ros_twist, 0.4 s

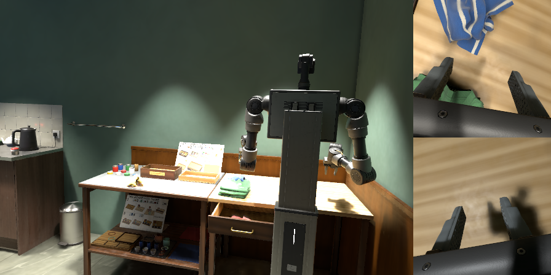R 457 -225 982, 47 2 -88, 4 -100 0, 48. L 504 372 991, 41 8 -91, 21 -98 0, 76. Base. Camera -1644 42 1423, 95 29 -12, 29 -96 3

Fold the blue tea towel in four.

right_twist: {linear: {x: 0.000, y: 0.000, z: -0.072}, angular: {x: 0.00, y: 0.00, z: 0.00}}
right_gripper: {position: 0.048}
left_twist: {linear: {x: 0.001, y: 0.000, z: -0.072}, angular: {x: 0.00, y: 0.00, z: 0.00}}
left_gripper: {position: 0.076}
cmd_vel: {linear: {x: 0.000, y: 0.000}, angular: {z: 0.000}}
